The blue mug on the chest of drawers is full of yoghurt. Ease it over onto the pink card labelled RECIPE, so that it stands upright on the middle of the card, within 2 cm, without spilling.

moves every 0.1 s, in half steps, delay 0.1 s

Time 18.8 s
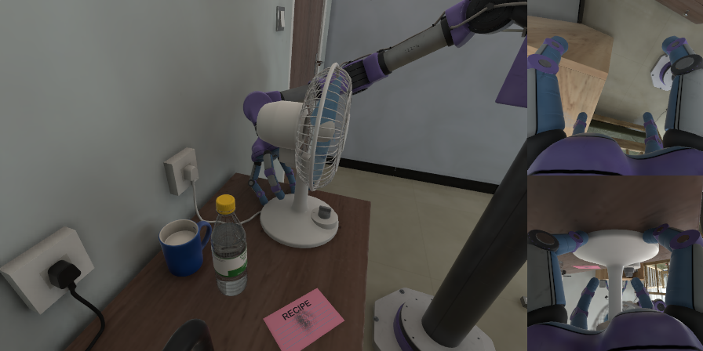C531 R517602398532572439586451487117t500426679i576499678m500563679r437500679 L609598226500600500430500571195t500610679i610500679m500390679r390500679

Rt500506500i491501500m500502500r498500500
Rt500504500i493500500m500503500r497500500 L500500500
R504500492t500503500i494500500m500504500r496500500
R507500488i496500500m500504500r496500500
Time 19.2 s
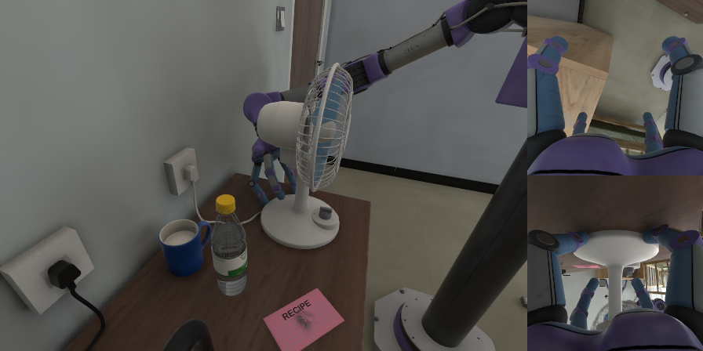C531 R517602398532572438586451488120t500426679i576499678m500565679r435500679 L609598226500600500430500571195t500610679i610500679m500390679r390500679

R511500481t500502500m500504500r496500500
R516500469i496500501
R522500457t500504500i494501501m500501500r499500500
R529502448t500508500i488503501m500495500r505500500
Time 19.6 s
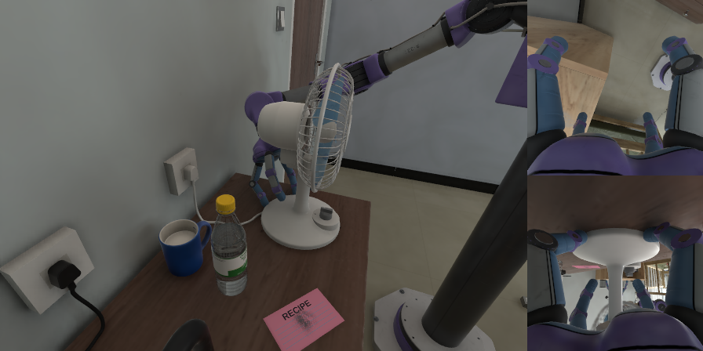C531 R518602395531573439586452486126t500423678i579496678m500569679r431500679 L609598227500600500430500572195t500610679i610500679m500390679r390500679

R531502440t500510500m500494500r506500500 L500500500
R534502438
R534500436
R533500440
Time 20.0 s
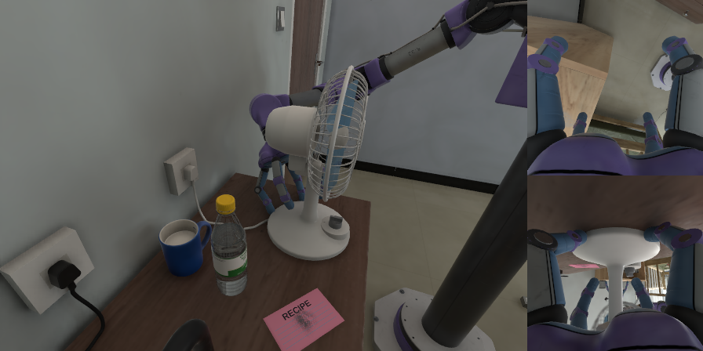C531 R523602386531573440587452486120t500424678i579497678m500563679r437500679 L609598227500600500430500571195t500610679i610500679m500390679r390500679

R531500442 L500500498
R527498449
R525500455
R520500465t500507501i488502501m500502500r498500500
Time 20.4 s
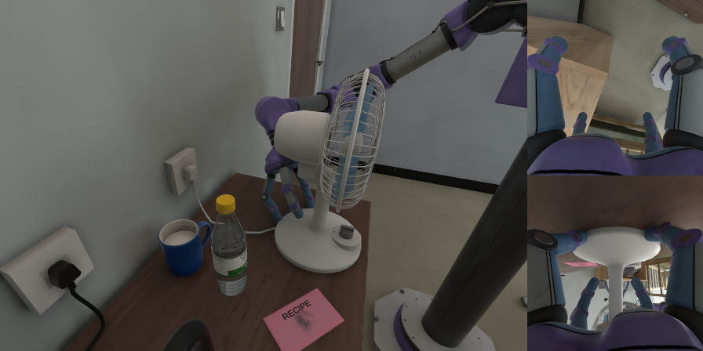C531 R527602378531573439587452486119t500424678i580498678m500563679r437500679 L609598227500600500430500571195t500610679i610500679m500390679r390500679

Rt500506500i489502501m500503500r497500500
R511500483i491502501m500504500r496500500
Rt500508500i488503500m500501500r499500500
Rt500509500i486503500m500497500r503500500
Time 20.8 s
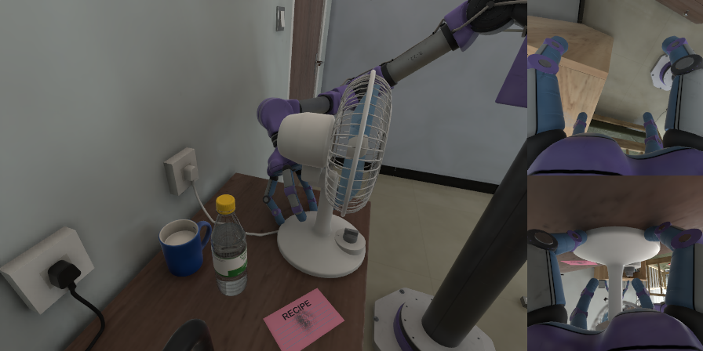C531 R528602377531573439587452487123t500424678i580498678m500566679r434500679 L609598227500600500430500571195t500610679i610500679m500390679r390500679

Ri486502500
hold
hold
Ri487500500
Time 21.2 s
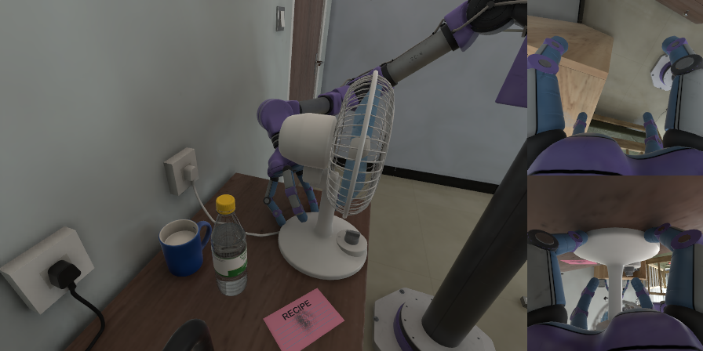C531 R528602376531572438587451488118t500425679i579499678m500563679r437500679 L609598226500600500430500571195t500610679i610500679m500390679r390500679

Rt500506500i490499500m500502500r498500500
Rt500505500i491499500m500504500r496500500
Rt500504500i492499500m500505500r495500500 L500502500
Rt500503500i493499500m500504500r496500500
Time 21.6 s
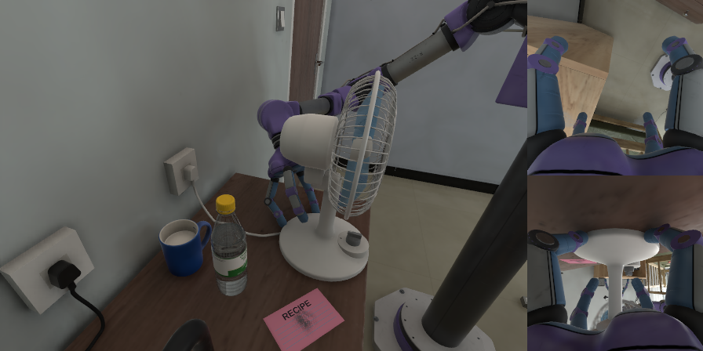C531 R528602376532571437586451488121t500426679i578500678m500566679r434500679 L609598226500600500430500571195t500610679i610500679m500390679r390500679

Ri494499500m500503500r497500500
Rt500504500i493499500m500501500r499500500
Rt500506500i491498500m500497500r503500500
Rt500507500i489498500m500495500r505500500
hold
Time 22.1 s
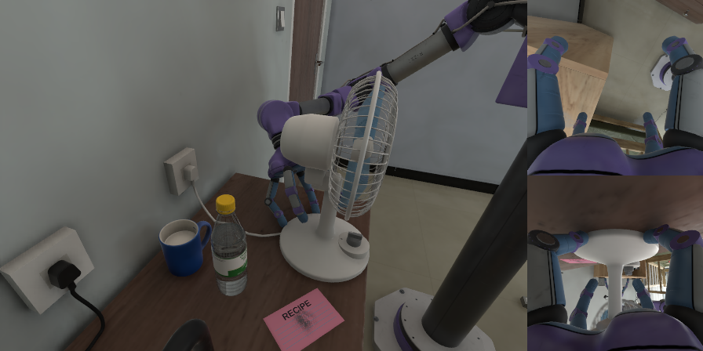C531 R528602376532571437586450488119t500427679i576499679m500566679r434500679 L609598227500600500430500571195t500610679i610500679m500390679r390500679

Rt500504500i493501500m500499500r501500500
Rt500502500i495501500m500503500r497500500
Rt500501500i497500500m500504500r496500500
Rm500504500r496500500
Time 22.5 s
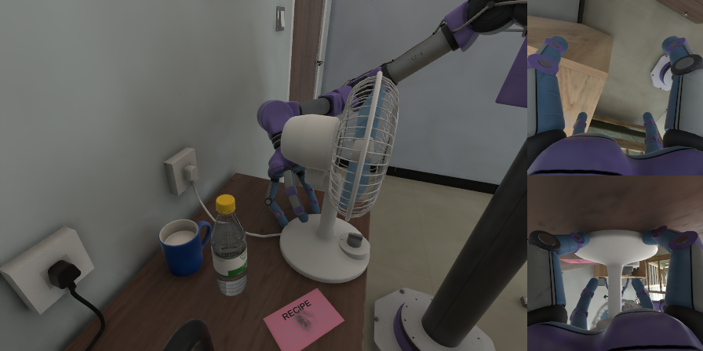C531 R528602376532571437586450488118t500428679i574500679m500566679r434500679 L609598227500600500430500571195t500610679i610500679m500390679r390500679

Rt500500499i498500500
Rm500502500r498500500
R500498500t500500501
R493492512t500499501i499500500m500503500r497500500
R484484527t500496500i502500500m500506500r494500500
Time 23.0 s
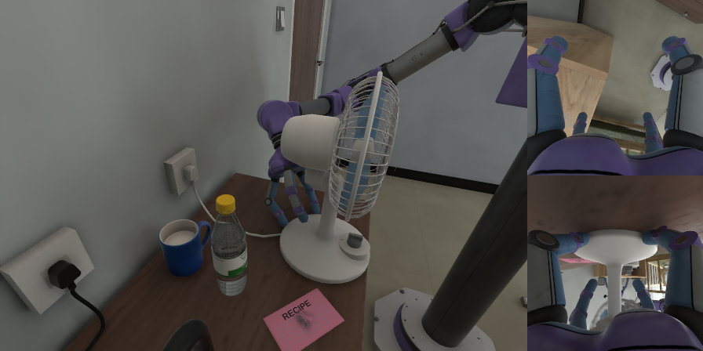C531 R528601376533571437586450488122t500427679i573500679m500569679r431500679 L609598226500600500430500571195t500610679i610500679m500390679r390500679

R470474540494504502500t500495500i505500500m500509500r491500500
R457466544488510503500t500495500
R452466539484516503500
R450472529482520505500
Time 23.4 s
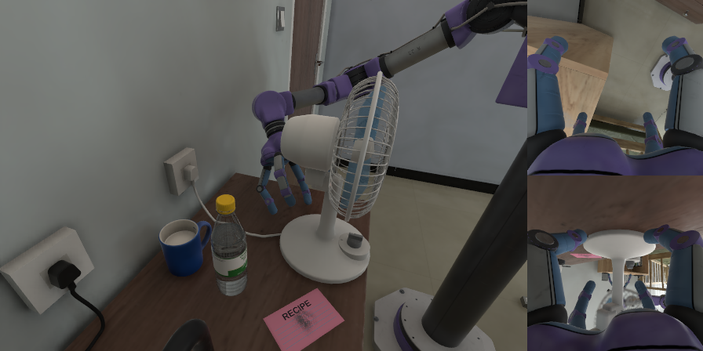C531 R520595384527566430586451487136t500422679i578500679m500578679r422500679 L609598227500600500430500571195t500610679i610500679m500390679r390500679

R453476521480522507500
R453478517478522507500
R455478515478522505500
R455478513478524505500
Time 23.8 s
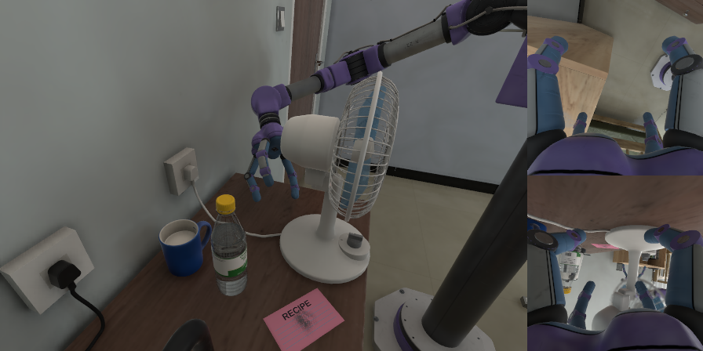C531 R510589387513556418585452481137t500422679i578500679m500578679r422500679 L609598226500600500430500571195t500610679i610500679m500390679r390500679

R457478514478526505500
R459480512480526505500
R461480510480524505500
R463478508480524503500
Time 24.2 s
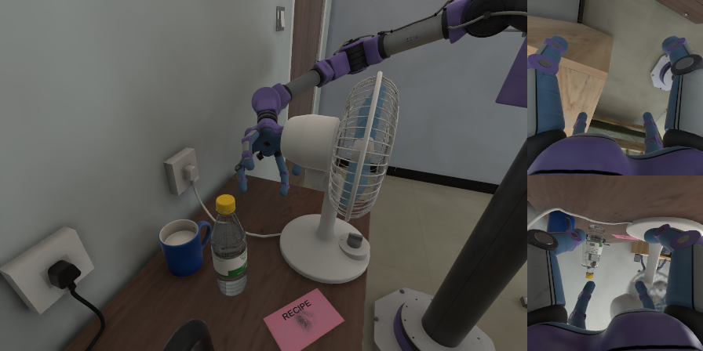C531 R500584390496543410583451473137t500422679i578500679m500578679r422500679 L609598226500600500430500571195t500610679i610500679m500390679r390500679

R464478506482524501500
R466478504482524501500
R468476502482522501500
R470476502482522501500
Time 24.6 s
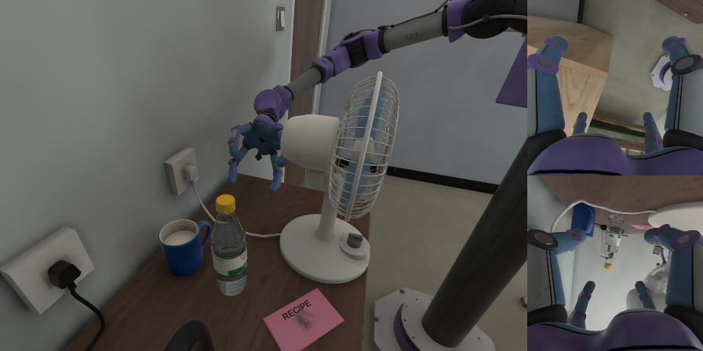C531 R493579391481532407578448466137t500422679i578500679m500578679r422500679 L609598226500600500430500571195t500610679i610500679m500390679r390500679

R472474500482522501500
R474476499484522499500
R476474497484522497500
R478472495484520499500
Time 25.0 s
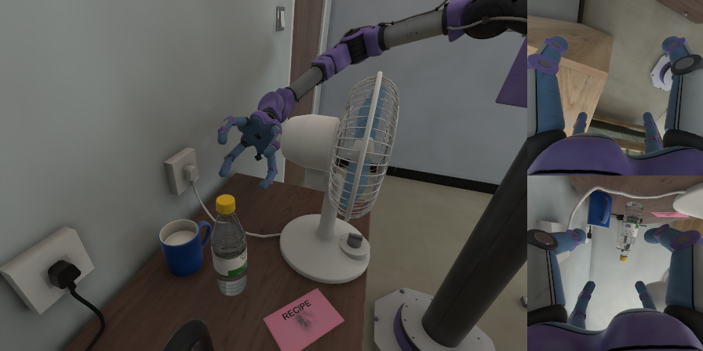C531 R486573390467521408572443461137t500422679i578500679m500578679r422500679 L609598226500600500430500571195t500610679i610500679m500390679r390500679

R478470493484520499500
R480468491484518497500
R483466487486518497500
R485466485488516499500
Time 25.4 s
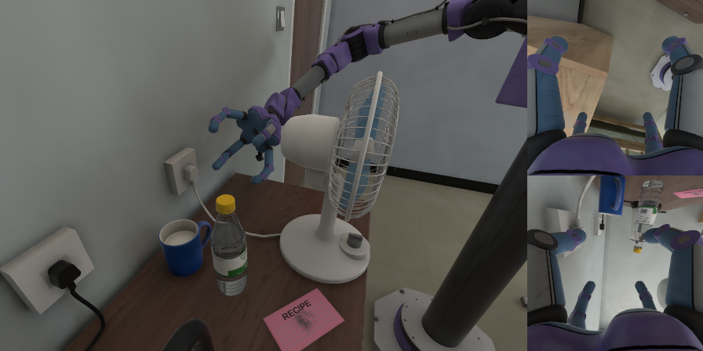C531 R482566389455512412566437458137t500422679i578500679m500578679r422500679 L609598226500600500430500571195t500610679i610500679m500390679r390500679

R485462481488516499500
R485456477488514497500
R484448467494514498500
R482442457498514498500
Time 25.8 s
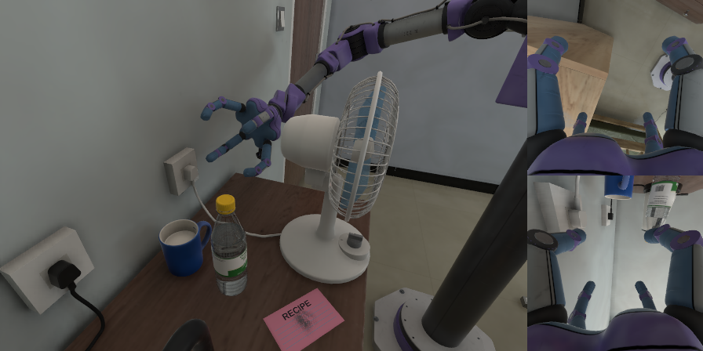C531 R479557384446507416560434456137t500422679i578500679m500578679r422500679 L609598226500600500430500571195t500610679i610500679m500390679r390500679

R481444453504512498500
R481454455510510497500
R480466461514508495500
R480474471514510493500
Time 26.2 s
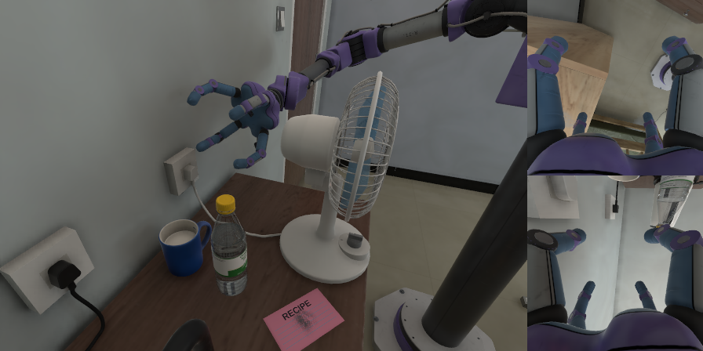C531 R475548375441514421555436447137t500422679i578500679m500578679r422500679 L609598226500600500430500571195t500610679i610500679m500390679r390500679

R479482477517510491500
R479486479517510491500
R481492479517506489500
R483496479517506487500
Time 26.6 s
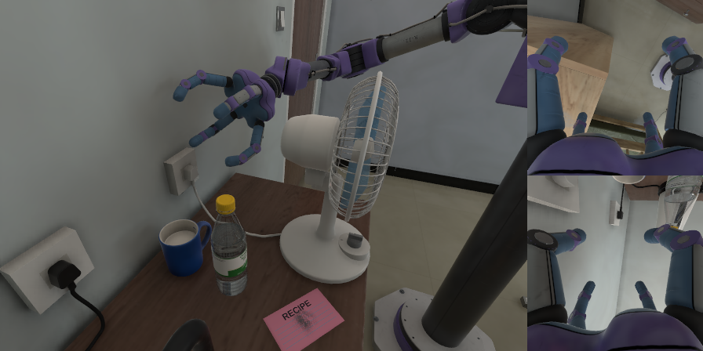C531 R470545370437527427548439437137t500422679i578500679m500578679r422500679 L609598226500600500430500571195t500610679i610500679m500390679r390500679

R485498479519504487500
R487500477519502487500
R487502477519500485500
R489504477519498483500
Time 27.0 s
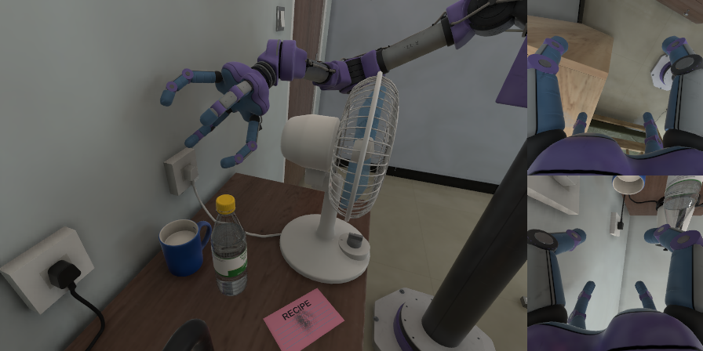C531 R468545366440543432541444428137t500422679i578500679m500578679r422500679 L609598226500600500430500571195t500610679i610500679m500390679r390500679

R489506475519498483500
R491510473519498483500
R492514471521498481500
R494516472523496479500
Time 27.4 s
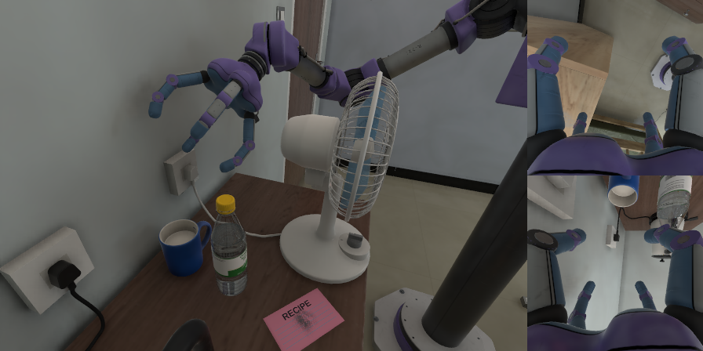C531 R466548361448559438536449422137t500422679i578500679m500578679r422500679 L609598226500600500430500571195t500610679i610500679m500390679r390500679

R494520470525496477500
R494524468527496478500
R492528465529494476500
R492532467529494476500
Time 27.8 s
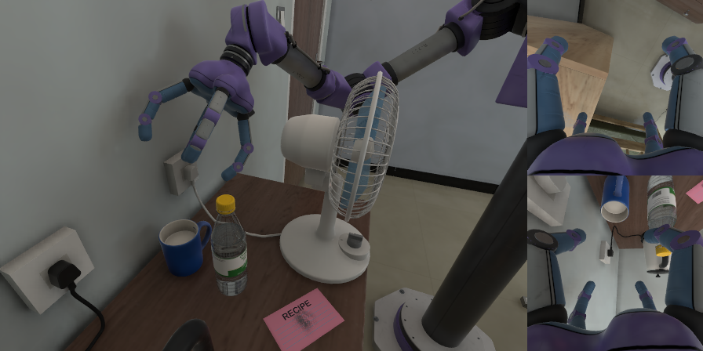C531 R465553354462577449532459415137t500422679i578500679m500578679r422500679 L609598226500600500430500571195t500610679i610500679m500390679r390500679

R492536469531494476500
R492542471531494478500
R489544473529496482500
R487546479529496486500
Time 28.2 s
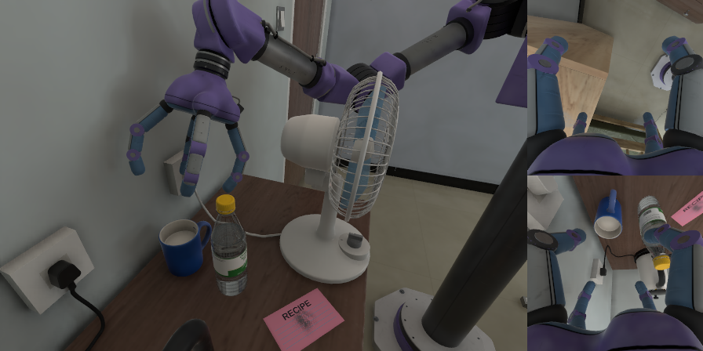C531 R464562348478591465531472409137t500422679i578500679m500578679r422500679 L609598226500600500430500571195t500610679i610500679m500390679r390500679

R485546483525498489500
R485546485520500493500
R485548489518502497500
R484548491516504501500
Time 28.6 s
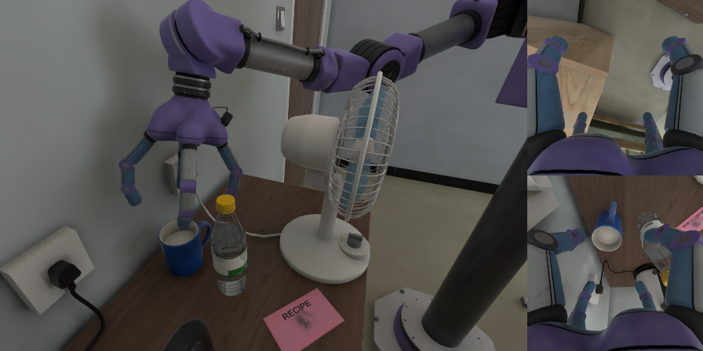C531 R462572345485597479531485406137t500422679i578500679m500578679r422500679 L609598226500600500430500571195t500610679i610500679m500390679r390500679

R486544495512504505500
R488536499508504506500
R492522502
R496508500502502502500
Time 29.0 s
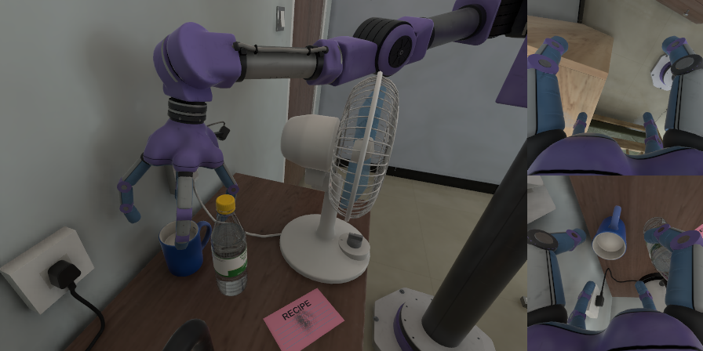C531 R460579345482597485529491405137t500422679i578500679m500578679r422500679 L609598226500600500430500571195t500610679i610500679m500390679r390500679

hold
R498500502
hold
hold
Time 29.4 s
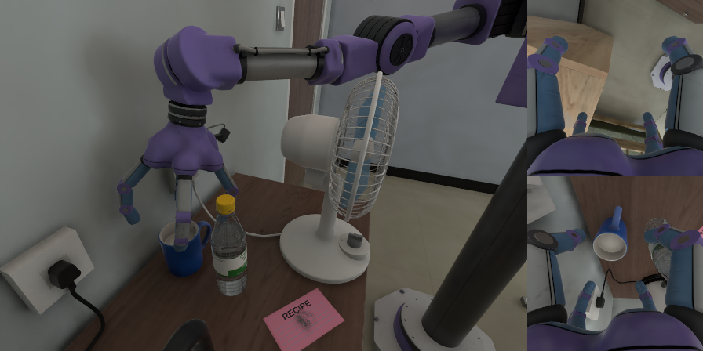C531 R460579345482597486529492405137t500422679i578500679m500578679r422500679 L609598226500600500430500571195t500610679i610500679m500390679r390500679

hold
R498512500498502500500t500505500i495500500m500495500r505500500
R496528502494502500500
R494548504490504501500i495500500m500495500r505500500
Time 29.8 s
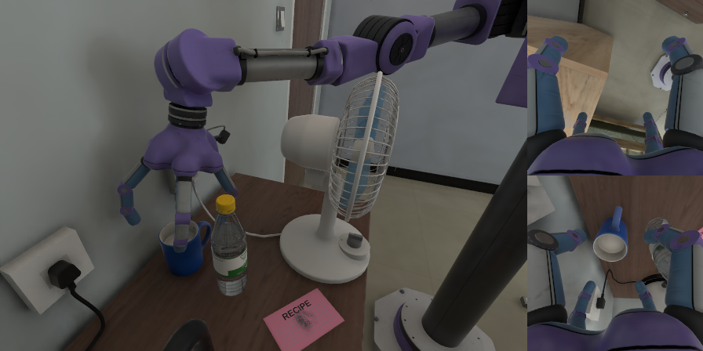C531 R459581345482597484528490405130t500425679i575500679m500575679r425500679 L609598226500600500430500571195t500610679i610500679m500390679r390500679

R494564508486506501500t500504500i495500500m500495500r505500500
R494570508484506499500t500504500i495500500m500495500r505500500
R494562508486504499500t500504500i495500500m500495500r505500500
R496544506490504499500t500505500i495500500m500495500r505500500
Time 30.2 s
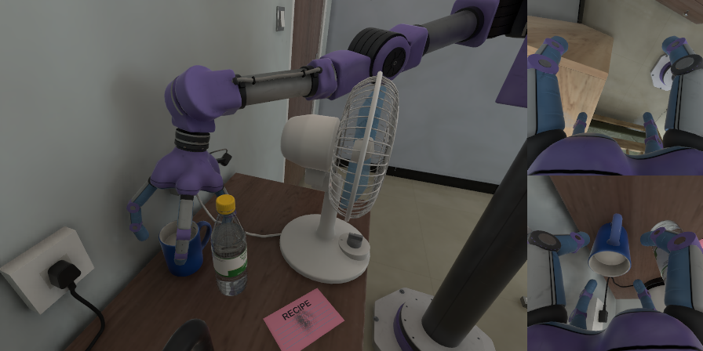C531 R458594346482595476524480405120t500430679i570500679m500569679r431500679 L609598226500600500430500571195t500610679i610500679m500390679r390500679

R498530502492502502500t500505500i495500500m500495500r505500500
R496514500t500505500i495500500m500495500r505500500
R500508502500500500500t500505500i495500500m500495500r505500500
Rt500505500i495500500m500495500r505500500
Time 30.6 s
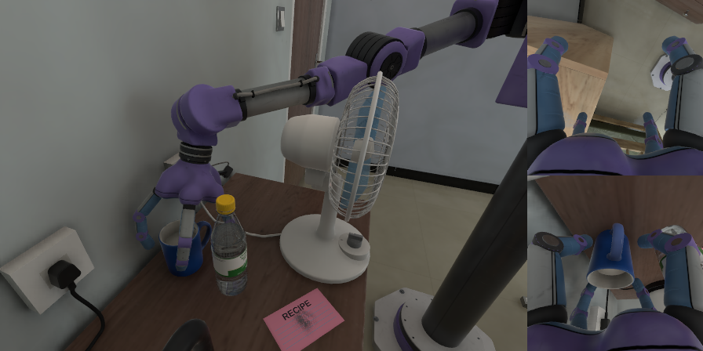C531 R458599346481594473523477405108t500436679i564500679m500564679r436500679 L609598226500600500430500571195t500610679i610500679m500390679r390500679

Rt500505500i495500500m500495500r505500500
Rt500505500i495500500m500495500r505500500
Rt500505500i495500500m500495500r505500500
Rt500506500i495500500m500495500r505500500
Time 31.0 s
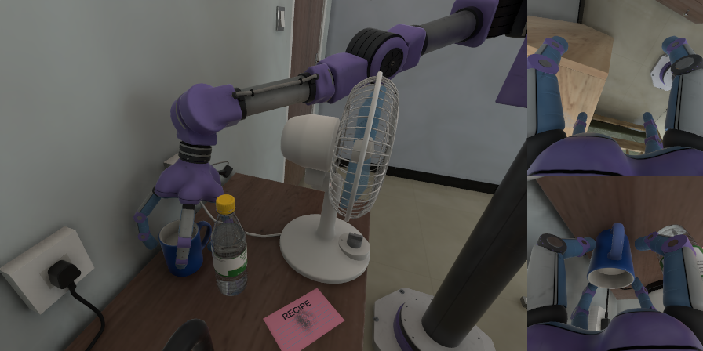C531 R458599346481594473523477405096t500442679i558500679m500558679r442500679 L609598226500600500430500571195t500610679i610500679m500390679r390500679

Rt500506500i495500500m500495500r505500500
Rt500501500i495500500m500495500r505500500
Ri495500500m500495500r505500500
Ri495500500m500495500r505500500
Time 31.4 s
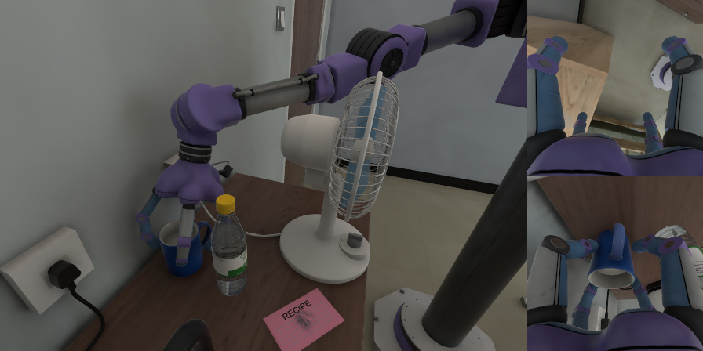C531 R458599346481594473523477405087t500445679i552500679m500552679r447500679 L609598226500600500430500571195t500610679i610500679m500390679r390500679

Ri495500500m500495500r499500500
Ri495500500m500495500r499500500
Ri495500500m500495500
Ri495500500m500495500
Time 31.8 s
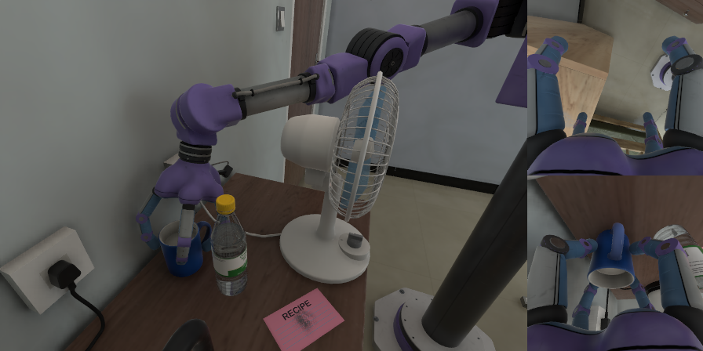C531 R458599346481594473523477405082t500445679i546500679m500546679r447500679 L609598226500600500430500571195t500610679i610500679m500390679r390500679

Ri495500500m500495500
Ri495500500m500495500
Ri500500499m500495500
Rt500507498i491500497m500492497r510500498
Rt500520494i474500489m500475489r528500491
Rt500531488i459500479m500460478r543500481
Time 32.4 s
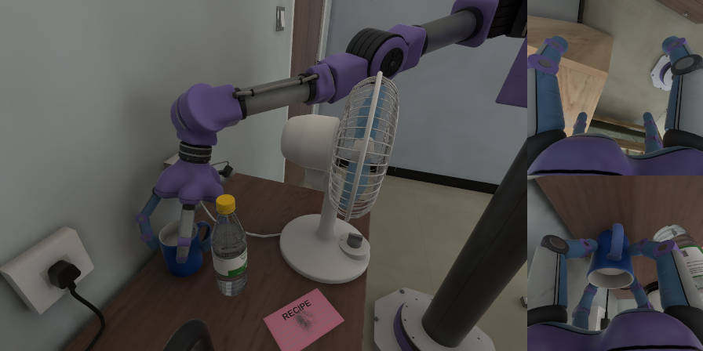C531 R458599346481594473523477405075t500446679i542500678m500541679r448500679 L609598226500600500430500571195t500610679i610500679m500390679r390500679

Rt500533487i456500475m500457475r546500478
hold
hold
R498490500
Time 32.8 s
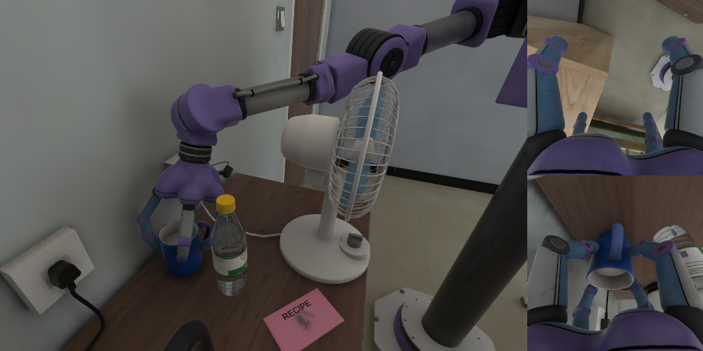C531 R458599346481594473523478405072t500448678i541500678m500540678r449500678 L609598226500600500430500571195t500610679i610500679m500390679r390500679

R498480498
R498454496498496500500
R500430494500490500500
R502404492500486502500
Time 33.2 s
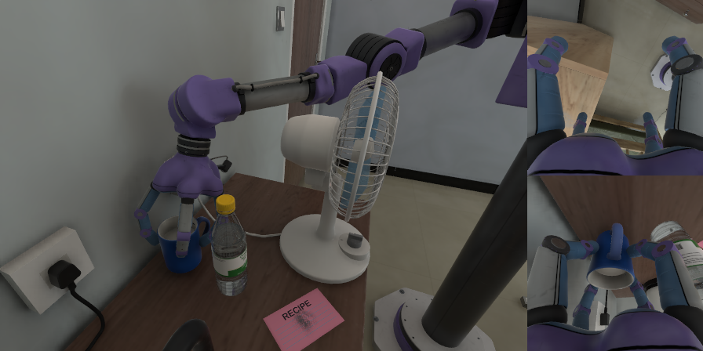C531 R458591346482594472526477406072t500448678i541500678m501540678r449500678 L609598226500600500430500571195t500610679i610500679m500390679r390500679

R509394488500482500500
R509392488500486500500
R503390484
R501392478500504500500m498459477
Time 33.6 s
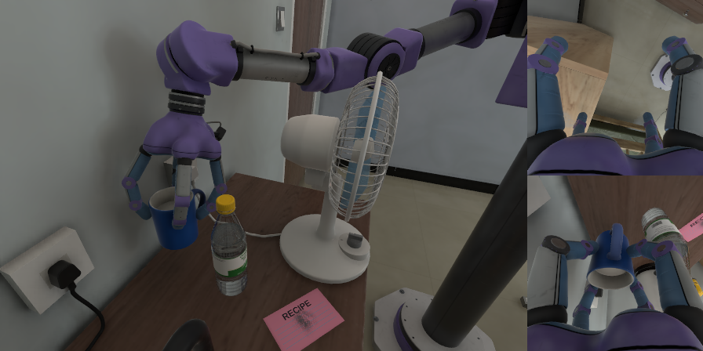C531 R459570343484594471534478409072t500448678i541500678m501540678r450500678 L609598226500600500430500571195t500610679i610500679m500390679r390500679

R500392470498514500500
R502404462500524500500
R506420456500532500500
R511438453500536500500
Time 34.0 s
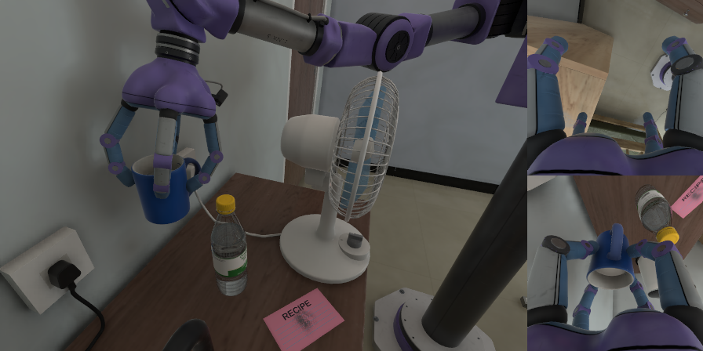C531 R460551336480594474519477405072t500448678i541500678m500540678r449500678 L609598226500600500430500571195t500610679i610500679m500390679r390500679

R515450453500538500500
R519460455500538500500
R521468453500538500500
R525478455500538500500
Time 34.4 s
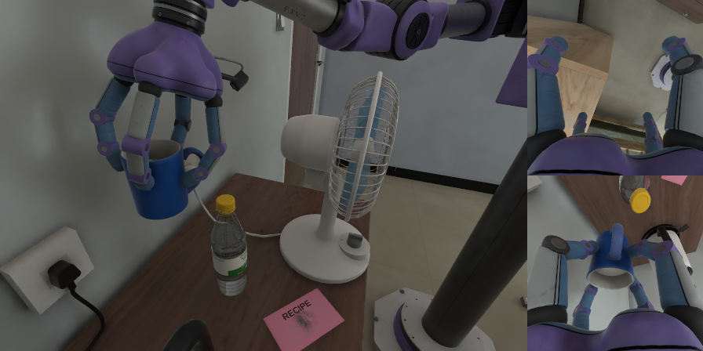C531 R463543327474594480492477403072t500448678i541500678m500540678r449500678 L609598226500600500430500571195t500610679i610500679m500390679r390500679

R529482456500538500500
R532488458500538500500
R534490458500536500500
R538496460500536500500
